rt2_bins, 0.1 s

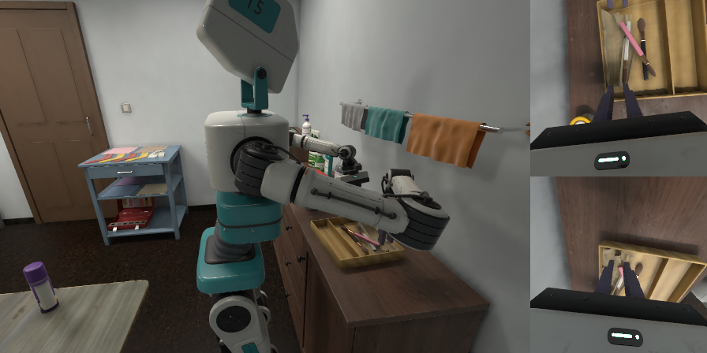R 512 -50 68, 13 22 -97, -99 -2 -14, 22. L 519 154 70, 13 -34 -93, -99 -9 -10, 22. Base. Camera -10 -725 588, 14 93 -35, 99 -15 -2

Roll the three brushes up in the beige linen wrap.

0 130 127 121 128 128 128 210 129 126 121 128 128 128 211 128 128 128
